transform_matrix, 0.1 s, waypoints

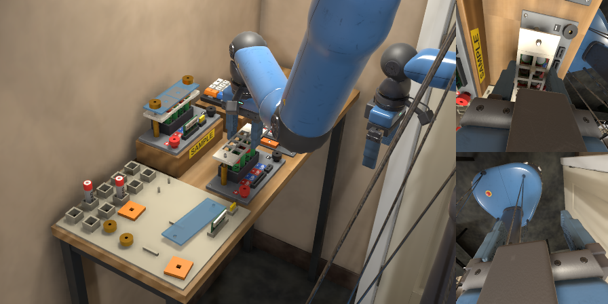R 151 -216 98, 0 0 -100, 0 -100 0, 94. L 425 -81 91, 0 0 -100, -100 -7 0, 52. Base. Camera -169 864 876, 45 -67 -60, -82 -58 3
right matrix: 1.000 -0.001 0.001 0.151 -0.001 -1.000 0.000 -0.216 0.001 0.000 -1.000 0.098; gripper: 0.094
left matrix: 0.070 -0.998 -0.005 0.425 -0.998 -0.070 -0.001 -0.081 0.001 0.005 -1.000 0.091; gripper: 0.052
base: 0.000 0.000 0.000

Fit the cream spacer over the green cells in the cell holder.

left matrix: 0.070 -0.998 -0.004 0.425 -0.998 -0.070 -0.002 -0.081 0.001 0.004 -1.000 0.086; gripper: 0.048
base: 0.000 0.000 -0.001
